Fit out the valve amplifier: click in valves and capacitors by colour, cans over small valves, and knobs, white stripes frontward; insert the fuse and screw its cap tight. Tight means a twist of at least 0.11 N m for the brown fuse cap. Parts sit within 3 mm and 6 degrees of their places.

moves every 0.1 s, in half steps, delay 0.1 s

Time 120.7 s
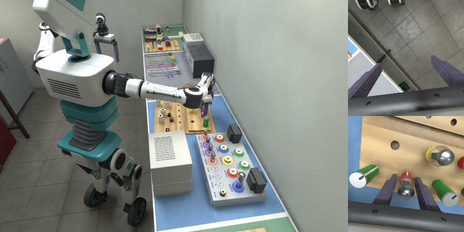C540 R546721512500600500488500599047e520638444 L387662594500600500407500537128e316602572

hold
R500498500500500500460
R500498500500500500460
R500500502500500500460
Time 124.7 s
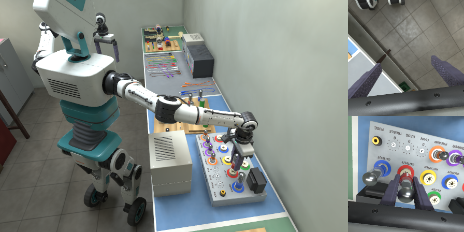C540 R567702398499600500483500599031e494618397 L387662594500600500407500537128e316602572

R500508500
hold
hold
R500504500
R500510502500498500500
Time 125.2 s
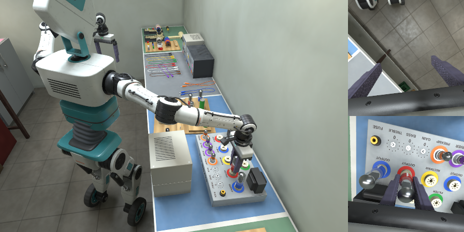C540 R567704398500600500483500599031e495619397 L387662594500600500407500537128e316602572

R500512502
R500510500
R500508500
R500508500
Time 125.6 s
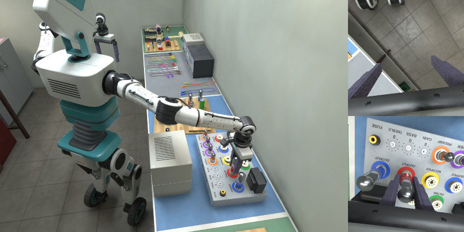C540 R567706398500600500482500598031e495619397 L387662594500600500407500537128e316602572

hold
hold
R500504500
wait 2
R500514500
R500524500
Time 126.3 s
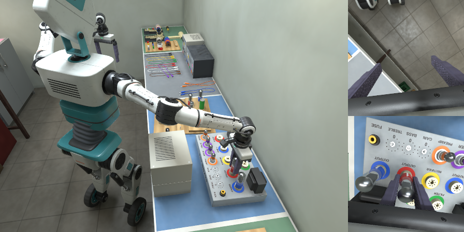C540 R567707398500600500482500598031e495620397 L387662594500600500407500537128e316602572

R500528500
R500534500
R500528500
hold
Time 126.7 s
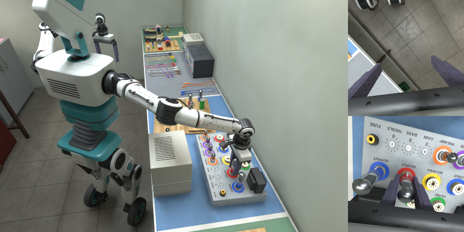C540 R567709398500600500482500598031e496621398 L387662594500600500407500537128e316602572

hold
R500512500
R500500500
R500496500
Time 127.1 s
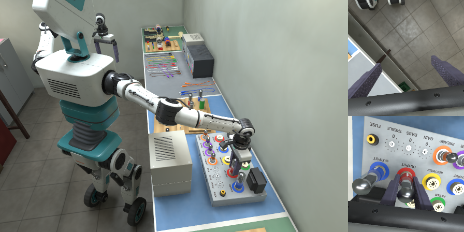C540 R567709398500600500482500598031e495621398 L387662594500600500407500537128e316603572

hold
hold
hold
Re497518495
Re491534490
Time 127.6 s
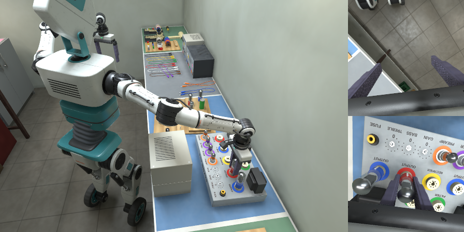C540 R567709398500600500482500598031e495621397 L387661594500600500407500537128e316602572

Re489538488
Re492538492 Le500500500
Re490544494
Re491542496
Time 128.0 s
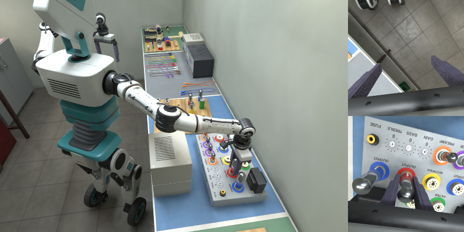C540 R567709398500600500482500598031e494628396 L387662594500600500407500537128e316602572

Re494542499
Re497542503
Re497538505
Re497536507
